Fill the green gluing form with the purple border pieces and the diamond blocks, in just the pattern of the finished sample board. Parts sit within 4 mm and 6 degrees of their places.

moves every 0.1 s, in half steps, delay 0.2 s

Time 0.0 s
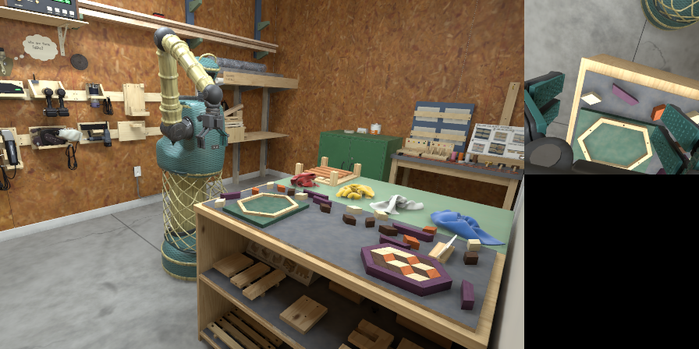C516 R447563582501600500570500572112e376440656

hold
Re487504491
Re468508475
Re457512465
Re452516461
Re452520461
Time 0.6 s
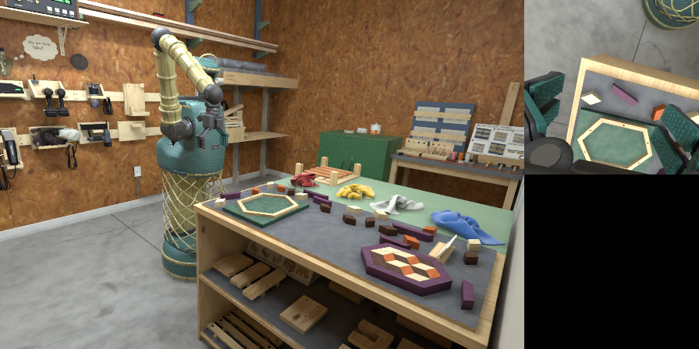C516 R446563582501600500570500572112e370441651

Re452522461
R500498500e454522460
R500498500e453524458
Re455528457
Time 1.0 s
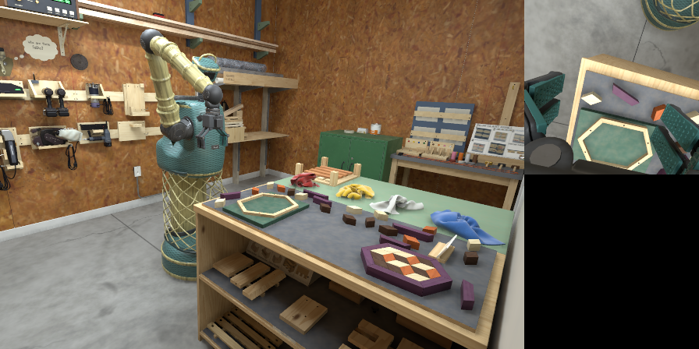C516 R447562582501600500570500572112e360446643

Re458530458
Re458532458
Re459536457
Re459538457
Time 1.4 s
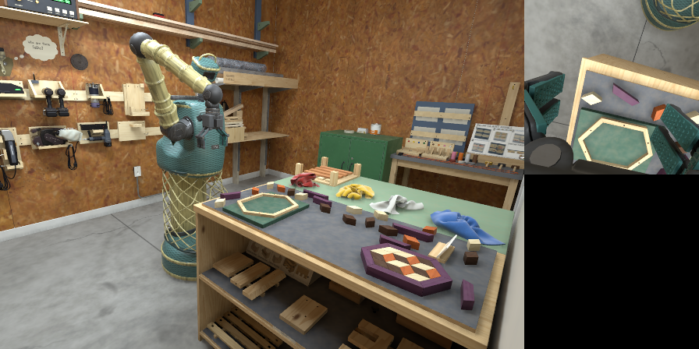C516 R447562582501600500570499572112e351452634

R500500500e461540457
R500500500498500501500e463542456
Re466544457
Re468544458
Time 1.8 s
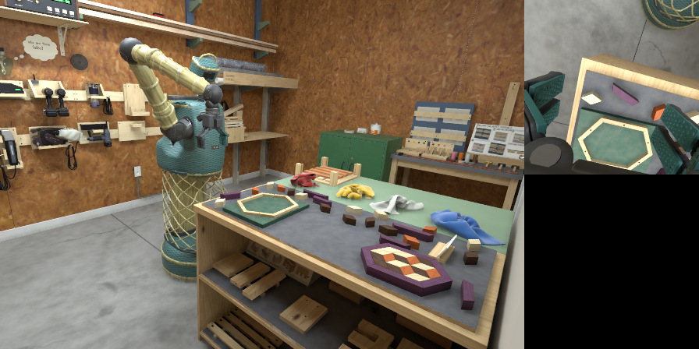C516 R447563582501600499570500572112e342460624

R500500500e469548459
Re472550460
Re474550459
Re476550460
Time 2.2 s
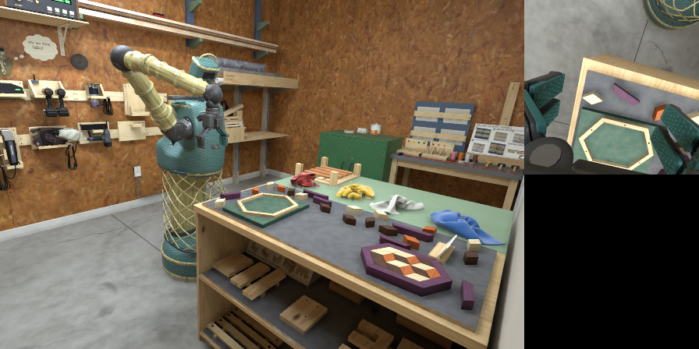C516 R447562582501600499570500572112e336470616

Re477552462
Re480554463
Re483552466
Re486552467
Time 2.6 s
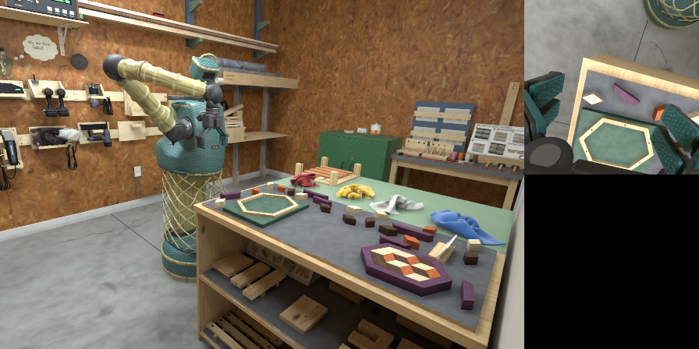C516 R447562582501600499570500572112e331482607

Re487552469
Re490550469
Re491550471
Re493550472
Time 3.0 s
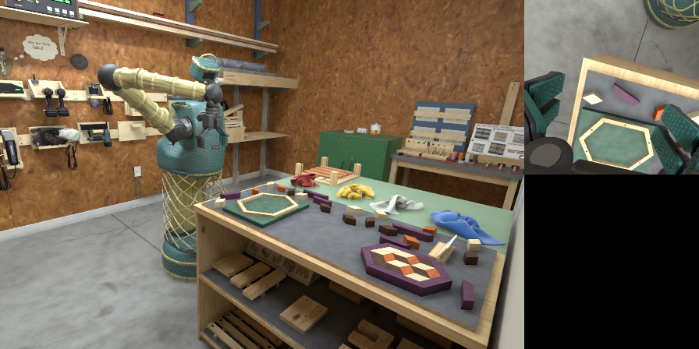C516 R447563582501600499570500572112e328493601

Re494548474
Re498546477
Re499546479
Re499546479
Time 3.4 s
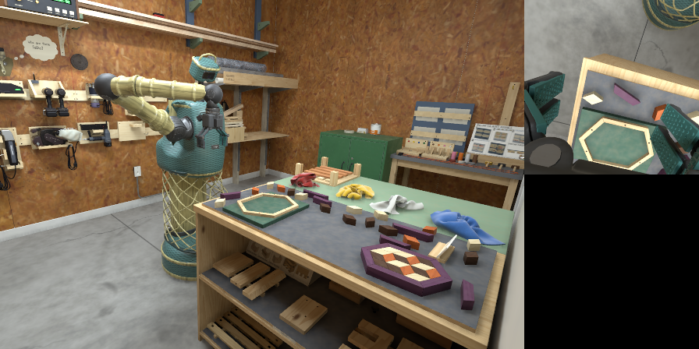C516 R447563582501600499570500572112e327503595

Re499544480
R501492502
R501482502
R502460513
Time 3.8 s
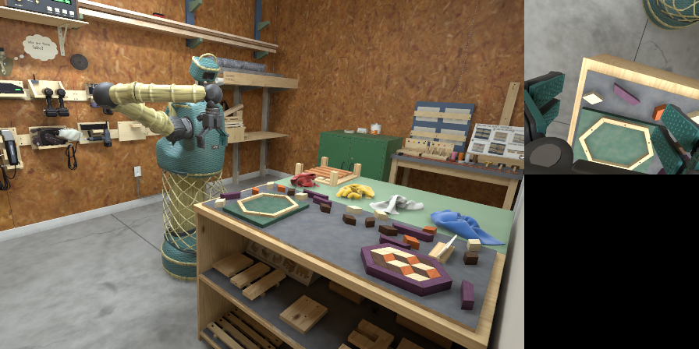C516 R446562582501600500570500572112e327511592

R501442530
R505432556
R507438583
R508450605e511462514
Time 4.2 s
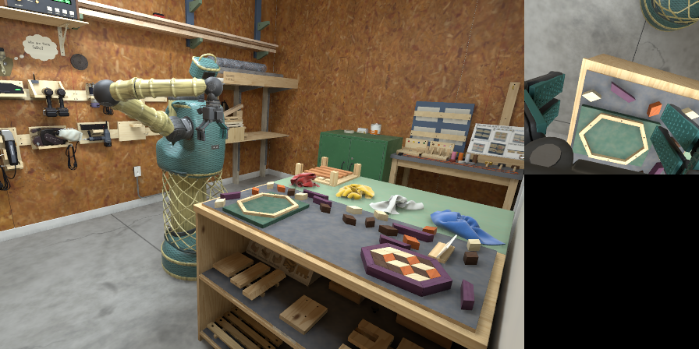C516 R447551588501600500570500571112e327505594

R509466616e515466513
R509482620e519464513
R510492622e523462516
R511496624e528460516
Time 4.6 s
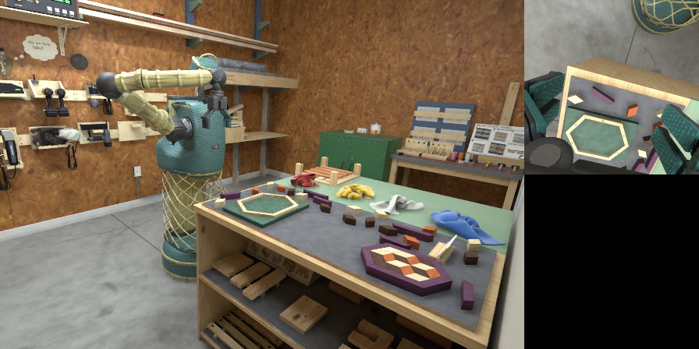C516 R449543612501600499570500571112e330497597

R511498624e533458517
R510502622e541464511
R510502622e545466511
R508502614e546462518
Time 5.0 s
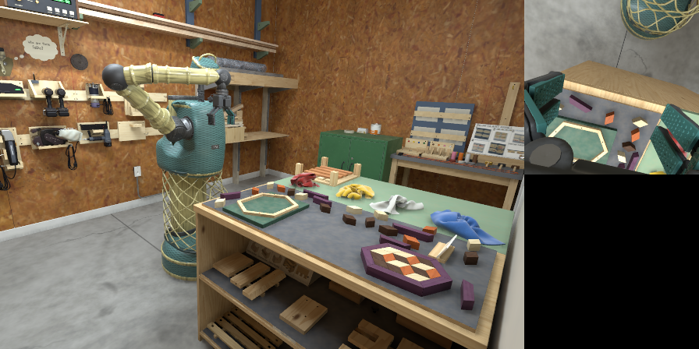C516 R451542642501600499570500571112e337488601

R507502603e542460522
R507502579e534466519
R505502551502500499500e524478513
R501502526
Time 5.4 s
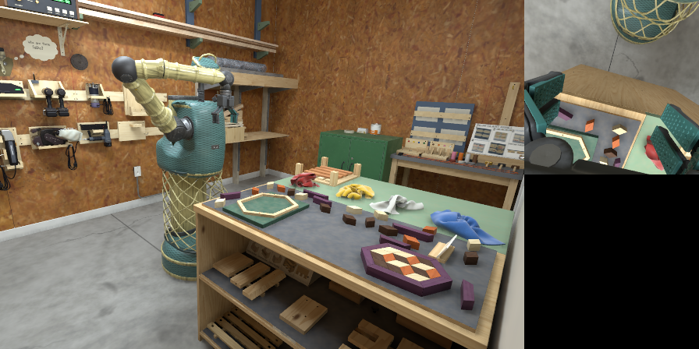C516 R453542660501600499570500571112e346479605

R501500511
hold
hold
hold
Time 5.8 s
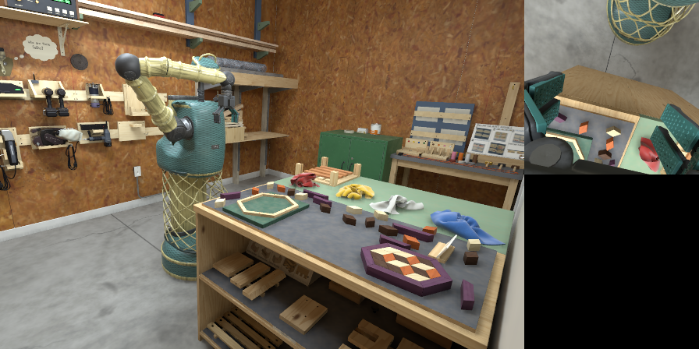C516 R453543663501600500570500571112e348478606

B501500499
B502500495
B505500488
R500500500 B508500482
B511500476
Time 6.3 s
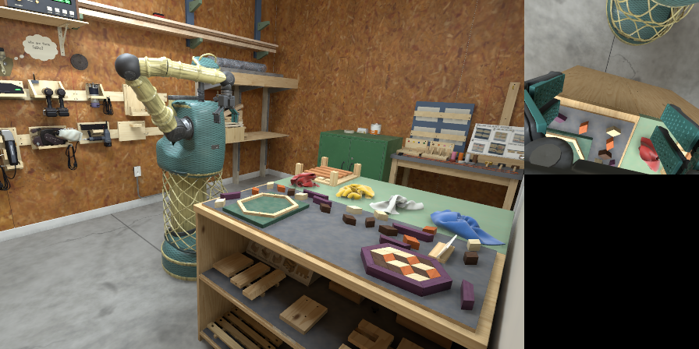C516 R453543662501600500571500571112e346478606

B513500470
R500500500 B516499464
B518499458
R499500498 B520499454
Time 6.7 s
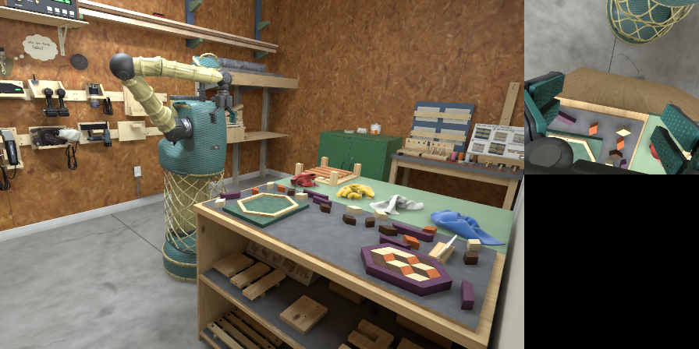C516 R448543654501600500576500565112e336478606

B523499449
B526499443
R500500500 B528498438
B529498434
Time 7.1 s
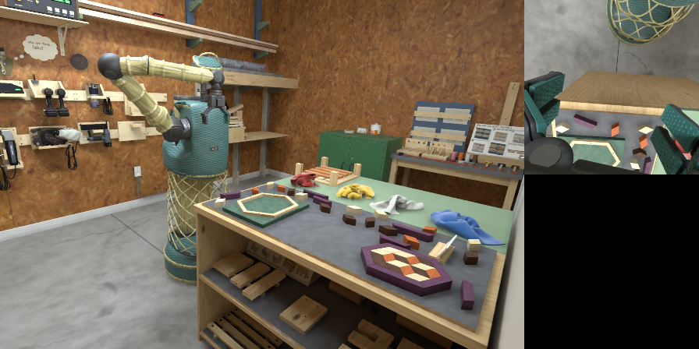C516 R439543640501600500585500553112e320478609

B530498432
B532498429
R500500500 B534498425
B535497422
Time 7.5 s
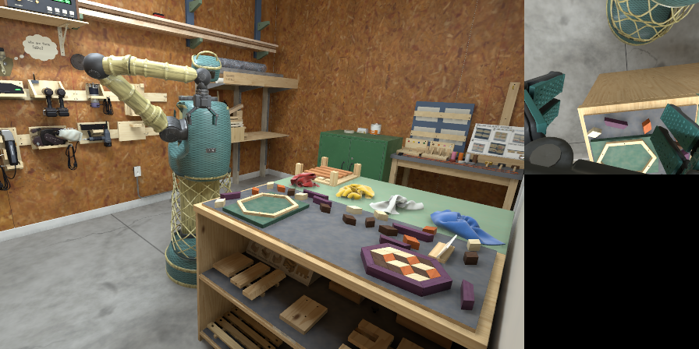C516 R422543623501600499594499535112e299478617

B536497419
B536497419
B537497417
B538497416
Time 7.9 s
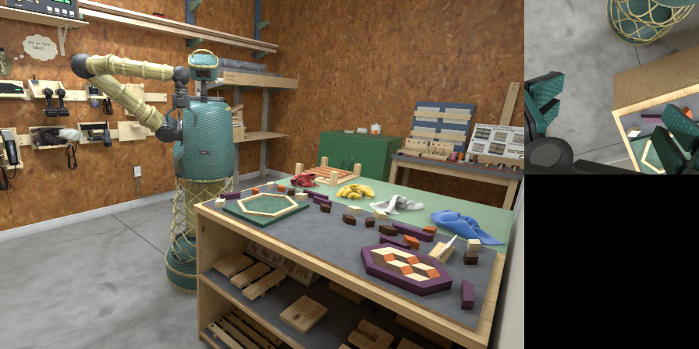C516 R398543608501600499599499512112e278478632

B538497415
B538497414
B538497415
B538497416
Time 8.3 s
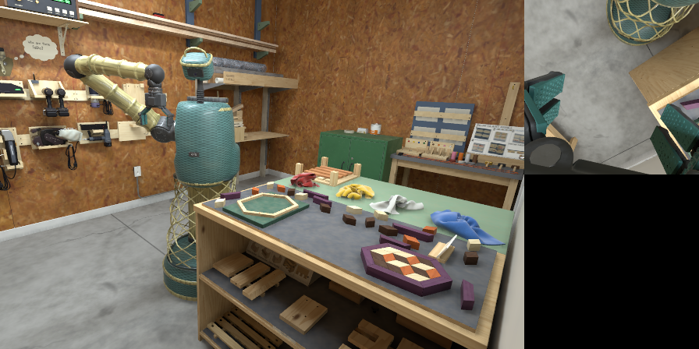C516 R367543598500600499598499483112e260478652

B537497418
B536497420
B535497422
B533497424
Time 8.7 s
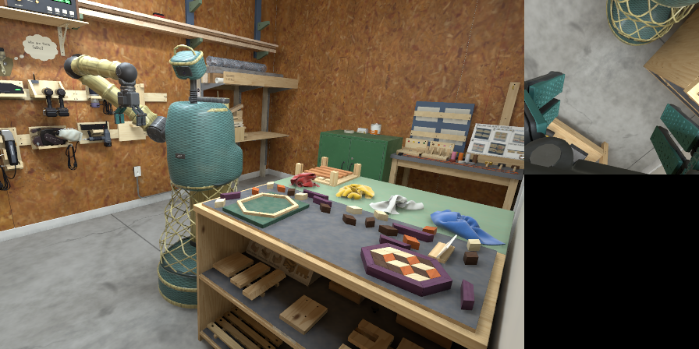C516 R341543596500600499592499461112e248478676

B532497428
B531497432
B529497436
B527498440
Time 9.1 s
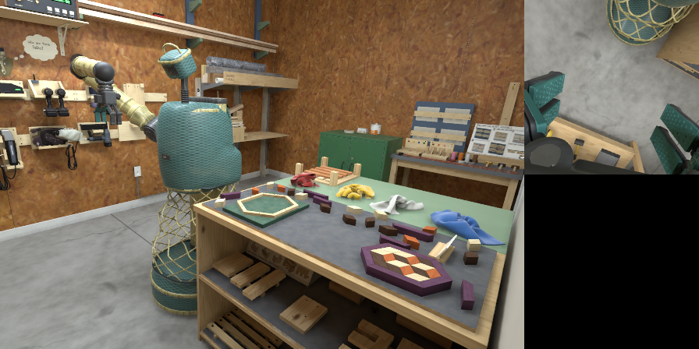C516 R315543601500600499581499441112e242478700

B525498445
B523498449
B521498454
R502500499 B519498459
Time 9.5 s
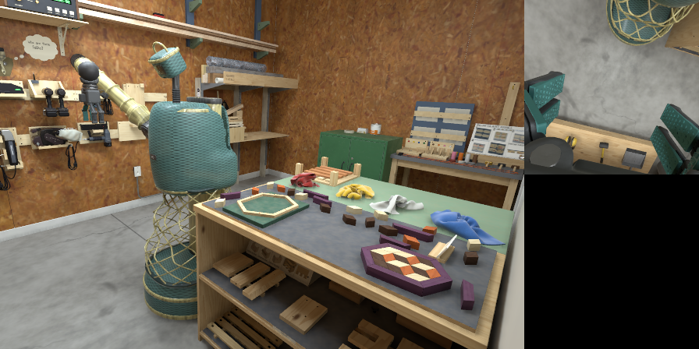C516 R293543610500600499568499426112e242478718

B516498464
B513499471
R502498499 B511499477
B508499481
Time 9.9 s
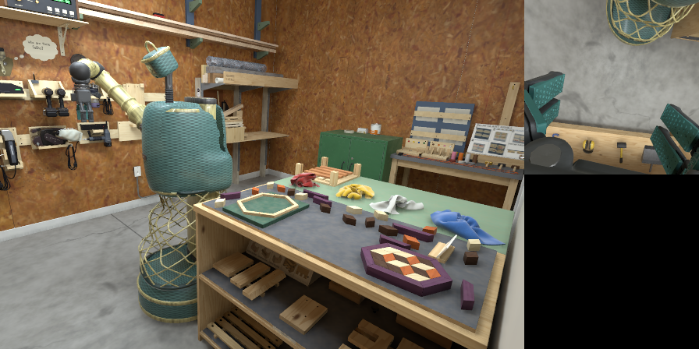C516 R283543615500600499560499420112e243478729

B505499486
R504500498 B503499492
B502499497
B504499503
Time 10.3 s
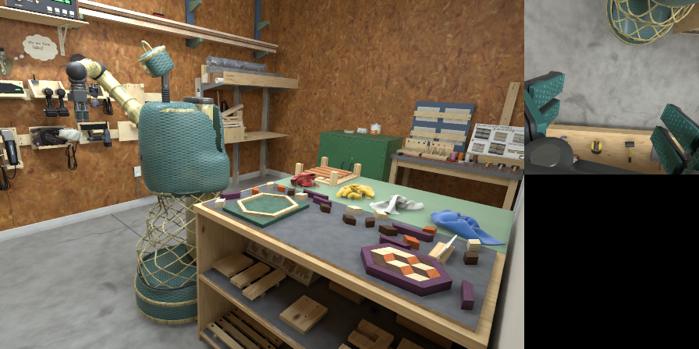C516 R278543618500600499556499417112e243478733

B507499509
B512499516
B516499523
B520499531
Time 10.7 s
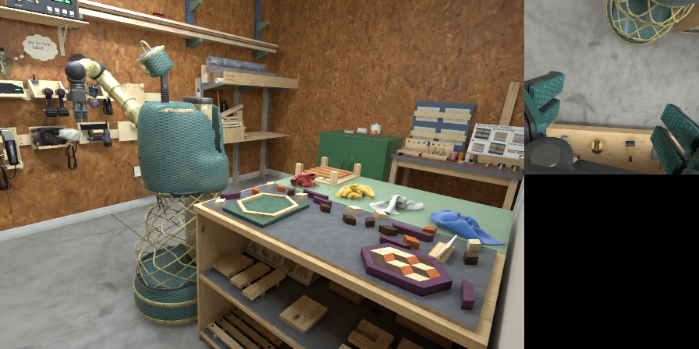C516 R277543616500600499557499418112e239478729

B524500537
B529500544
R500500496 B533501550
B536502557
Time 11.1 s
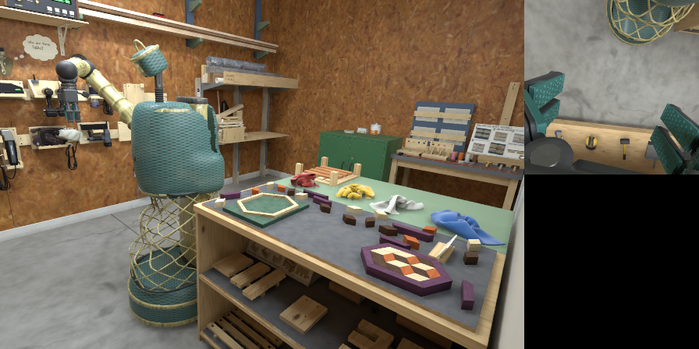C516 R273543603500600499563499422112e226478711

B539502561
R501500497501498502500 B543503563
B547504567
B550504570
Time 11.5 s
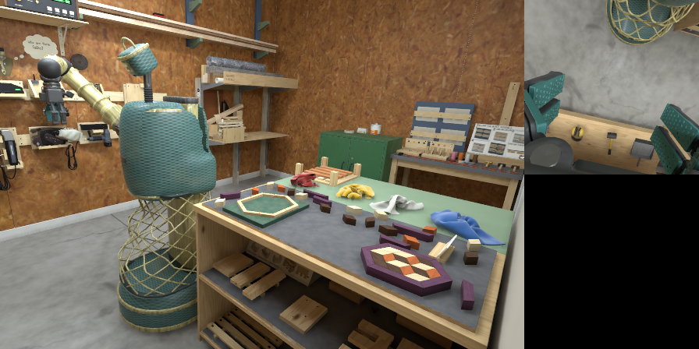C516 R269542578500600499573500432112e207477676

B552505571
B555505574
B558506574
B561506577
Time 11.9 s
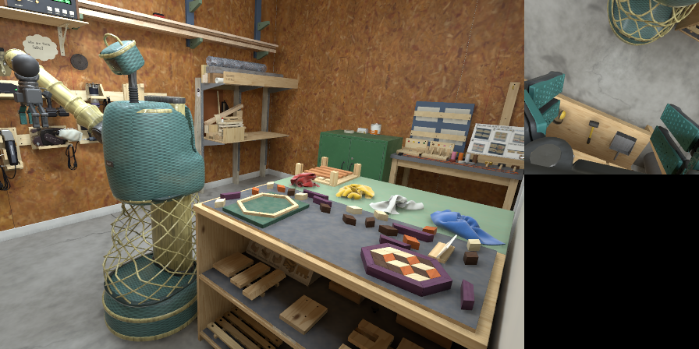C516 R270543543499600499586500448112e190477626

B562506577
B564506578
B565507579
B567507581
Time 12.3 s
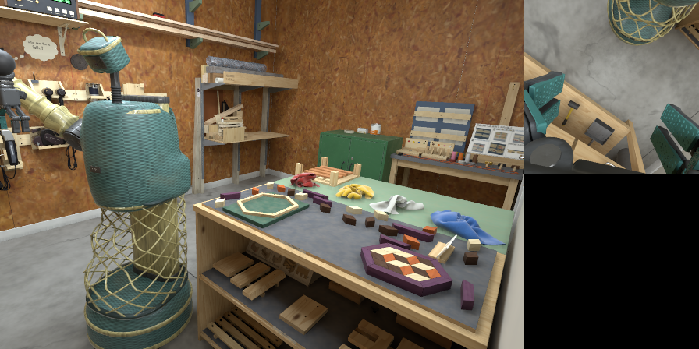C516 R282543498500600499596500473112e183477564

B568507580
B568506580
B569507582
B570507585
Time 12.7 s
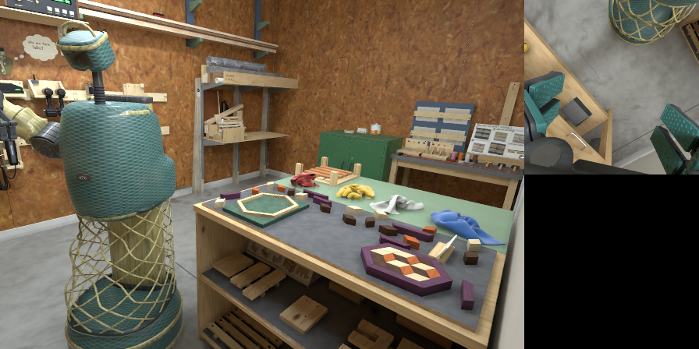C516 R305543458500600499600500498112e192477497

B570507583
B569506582
R503498505500500500500 B569506582
B568506582
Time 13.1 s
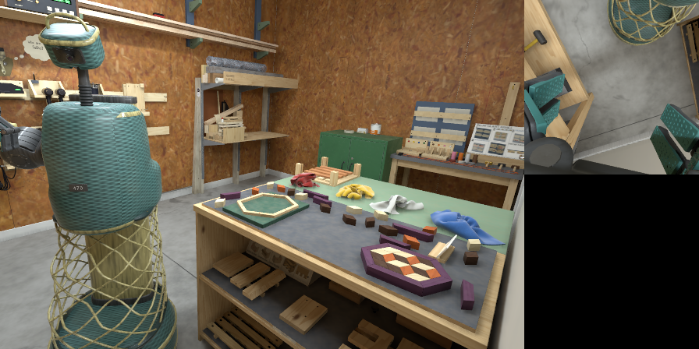C516 R338543425500600499597500524112e219477432

B567506581
B566506578
B565505576
B563505574
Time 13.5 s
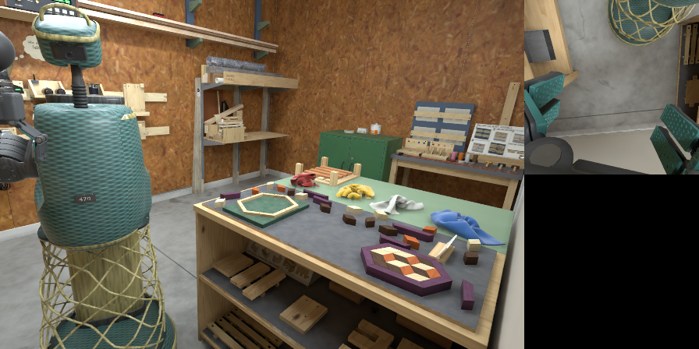C516 R373543403500600499589500546112e261477378

B561505572
B559504569
B557504565
B554504563
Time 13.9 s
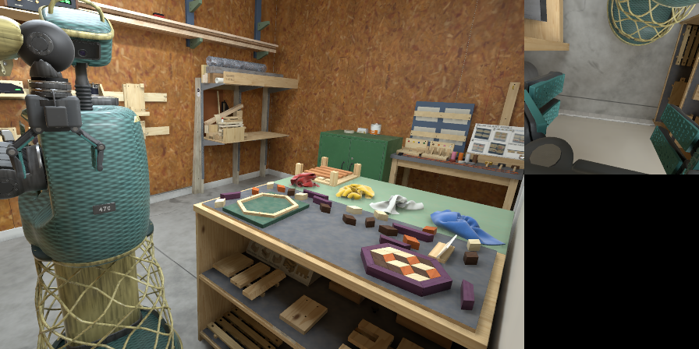C516 R418543389500600499574500568112e310477339

B552503560
B549503556
B546503554
B543502549
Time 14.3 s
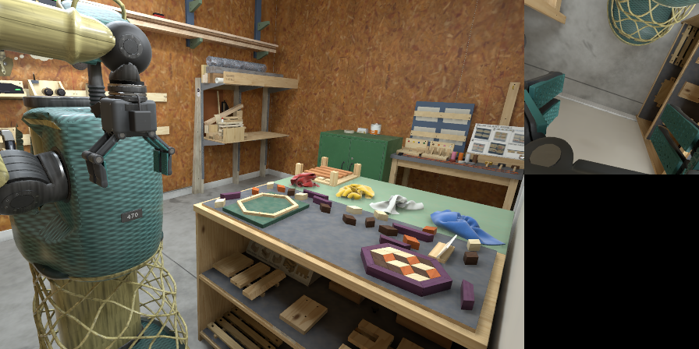C516 R454543387501600500559500581112e357477316

B539502544
B536501541
R498498501 B532501535
B529501532
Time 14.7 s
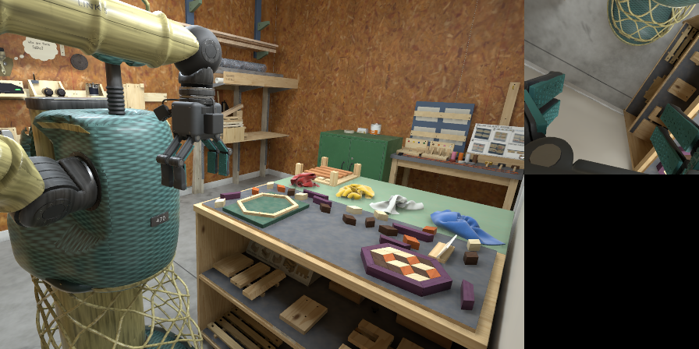C516 R478543390501600500547500588112e396477305

R498500501 B525501528
B521500523
B517500518
B513500515
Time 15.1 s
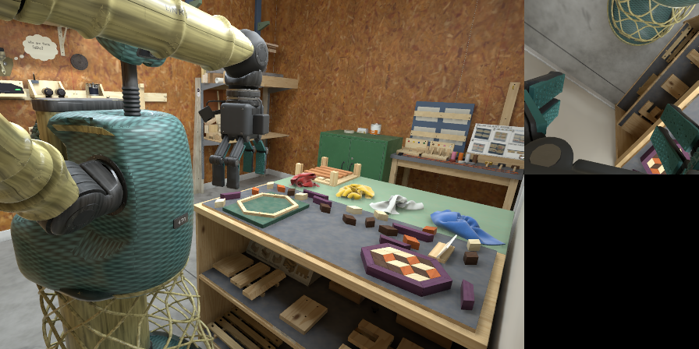C516 R496543393501600500538500593112e421477301

B509500511
R497498499 B505500507
R497498499 B501500506
B500500510
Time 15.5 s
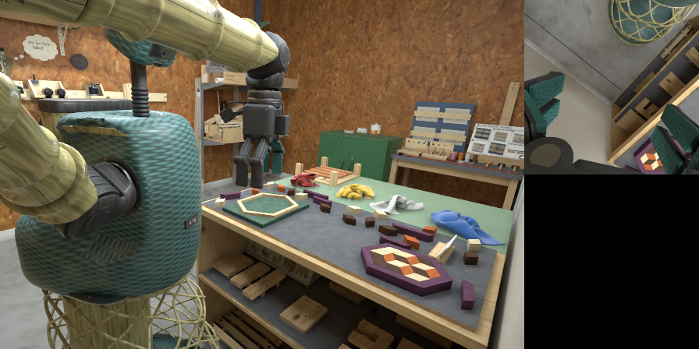C516 R503543395501600500534500594112e430477300

B499500518
B499500526
R502500504 B499500535
B499500543
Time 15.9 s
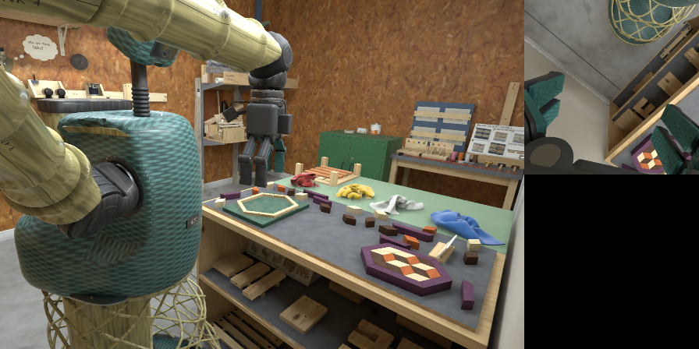C516 R505543398501600500531500595112e437477301

B499500550
B499500557
B499500563
B498500568
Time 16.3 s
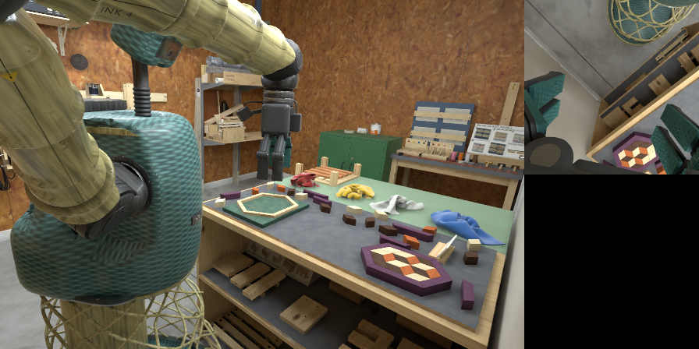C516 R512543412501600500518500598112e459477307

B498500573
R499500503 B498500577
B498500580
B499500582
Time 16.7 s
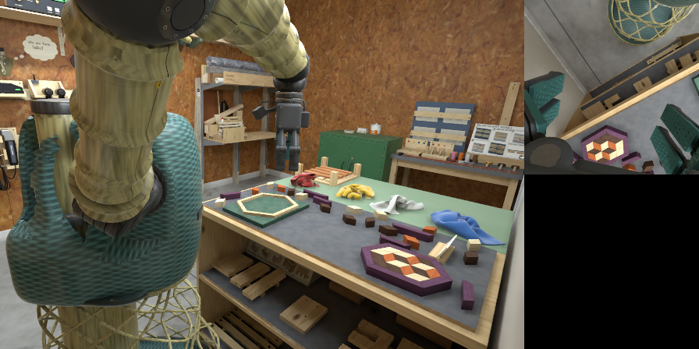C516 R519543438501600500494500600112e490477322

B499500583
B498500583
B498500581
B498500579
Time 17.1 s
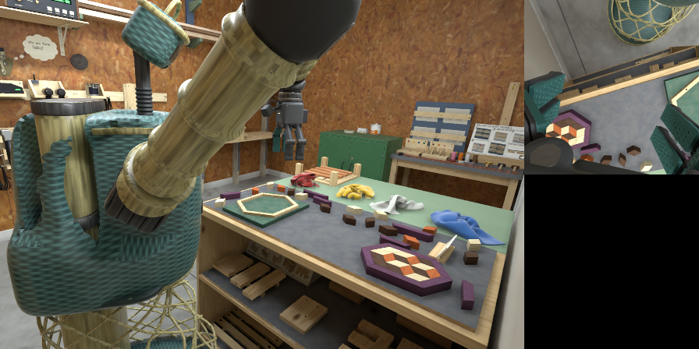C516 R520543462501600500473500596112e520477346

B498500576
B498500572
B499500567
B499500561
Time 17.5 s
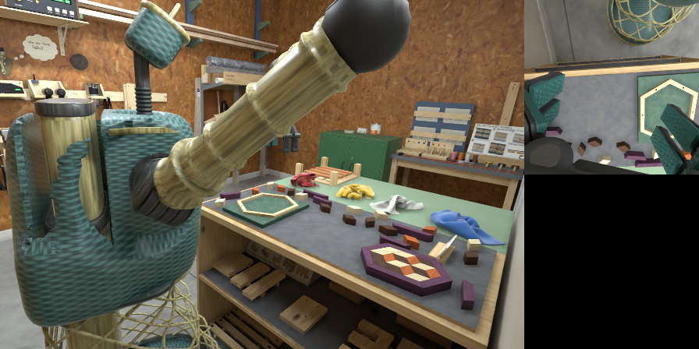C516 R514543491501600500449500586112e542477375

B498500555
B499500548
B499500540
B499500531
